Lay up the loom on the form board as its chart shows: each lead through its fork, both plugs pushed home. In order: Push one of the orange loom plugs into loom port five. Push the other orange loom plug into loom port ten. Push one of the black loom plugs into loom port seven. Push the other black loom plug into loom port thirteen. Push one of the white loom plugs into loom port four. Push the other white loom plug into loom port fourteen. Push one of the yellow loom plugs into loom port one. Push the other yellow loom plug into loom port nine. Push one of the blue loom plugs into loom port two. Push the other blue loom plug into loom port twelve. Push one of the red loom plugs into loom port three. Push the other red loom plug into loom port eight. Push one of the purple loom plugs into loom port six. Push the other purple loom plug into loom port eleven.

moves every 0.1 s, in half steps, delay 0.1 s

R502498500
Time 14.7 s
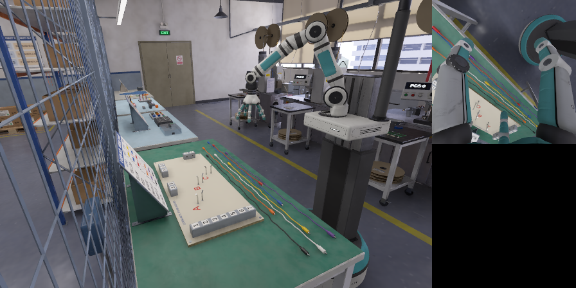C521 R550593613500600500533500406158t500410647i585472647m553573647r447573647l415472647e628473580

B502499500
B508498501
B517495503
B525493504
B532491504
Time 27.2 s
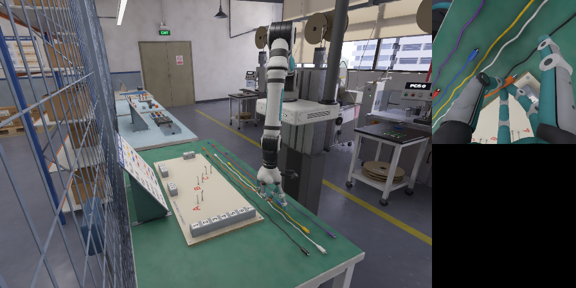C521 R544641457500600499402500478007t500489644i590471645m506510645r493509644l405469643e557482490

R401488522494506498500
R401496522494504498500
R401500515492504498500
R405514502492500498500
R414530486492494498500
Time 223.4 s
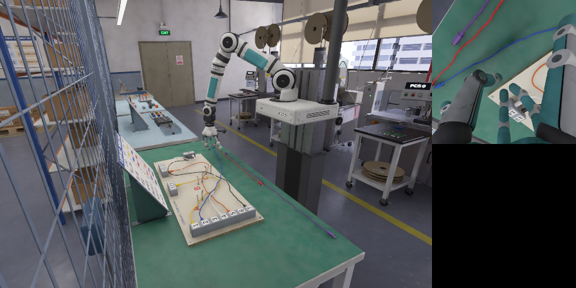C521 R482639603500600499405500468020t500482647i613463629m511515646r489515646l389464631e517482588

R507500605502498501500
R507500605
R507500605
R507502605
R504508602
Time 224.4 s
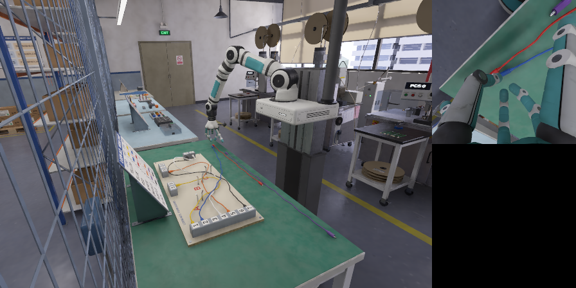C521 R484644656500600499406500466020t500482647i613463629m511514646r489515646l389464631e526497616

hold
R501498498
hold
hold
hold
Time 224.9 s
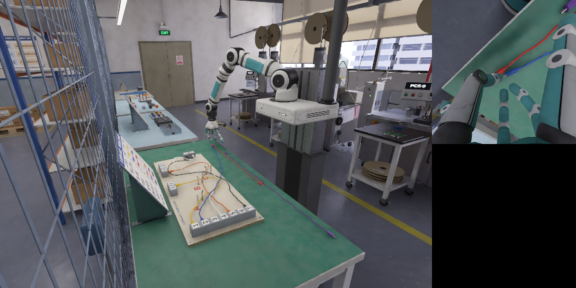C521 R484645658500600500406500466020t500482647i613463629m511514646r489515646l389464631e526499617

R501498496
hold
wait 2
R503514484500496500500
R501530471500494500500
R500540466501494498500
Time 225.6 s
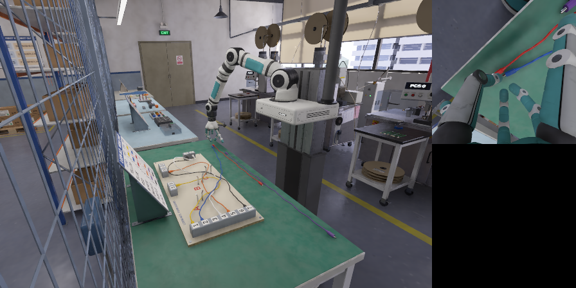C521 R484646657500600500406500465020t500482647i613463629m511514646r489515646l389464631e525499617

R498542472500494500500
R493532483
R490520493
R490514497500500500500
R497516497
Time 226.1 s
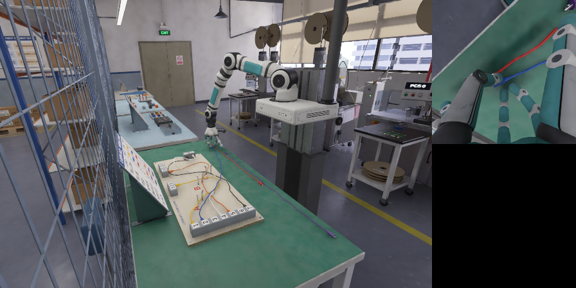C521 R482656651500600500408500461020t500482647i613463629m511514646r489515646l389464631e522506616

hold
R501506498
hold
Rm500501501
R501504498
R501500496t500499501m500502501r500501501
R501496496r500500501
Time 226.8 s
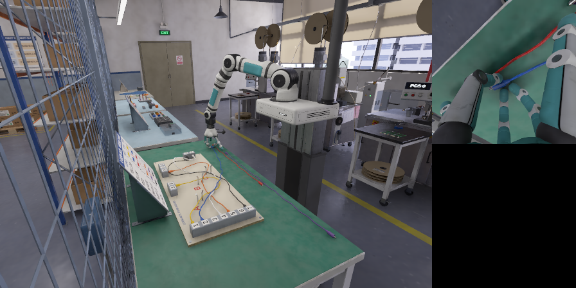C521 R482657651501600500408500461020t500482646i613463629m511514646r489515646l389464631e521508616

R501500496t500499500
R501506496t500499500
Rm501500500
Rr500501500
hold
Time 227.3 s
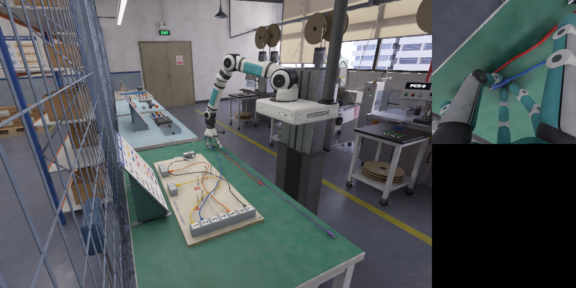C521 R482657651500600500408500461020t500481647i613463629m511515646r489514646l389464631e521507616

hold
Rt500503500m498497500r502497500l499500499
Rt500505500m497496500r503497500
Rr503496500
Rt500505498m497496498r503497498
Rt500514492i497501502m492489493r508489493l501500500
Rt500519487i494502506m490486489r511485489l504501503
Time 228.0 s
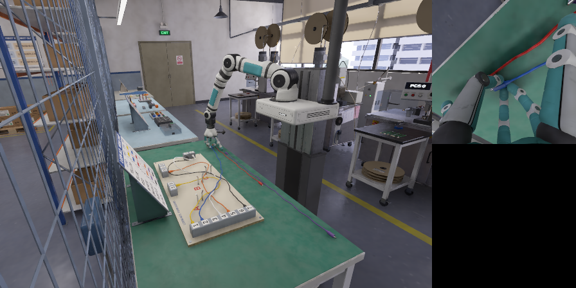C521 R482657651500600500408500461012t500486646i613463629m508511646r492511646l390464632e521507616

R504492493m491487490r509487490l506502505
R507472485t500517489i494502505r509487491l505502504
R507454479i494502505l503501502
R507452479t500512493i494502505m494492494r506491494l502501501
R505464485i494502504
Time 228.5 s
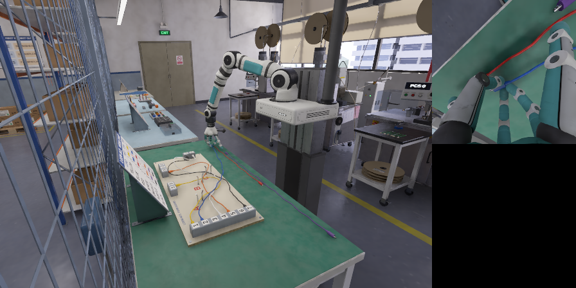C521 R482653648500600500408500461007t500488645i605466636m507509645r493510645l400468640e521502614

Ri495502503
Rt500511493i498501502m494492495l497499498
R503498499i496502503m495492495
Ri495502503
R504490495t500511494i498501501
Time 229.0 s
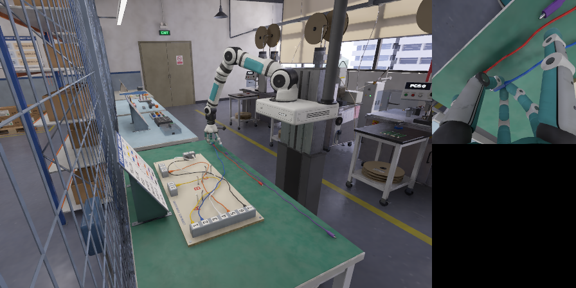C521 R483648646500600500408500461008t500488645i599468641m507509645r493510645l404469643e522498613

R504464487
R505436478t500510494i499500500m495493495r505492495
R507418471i497501501
R508410467
R508404467500502500500t500512493i496501502m494492494r506490494
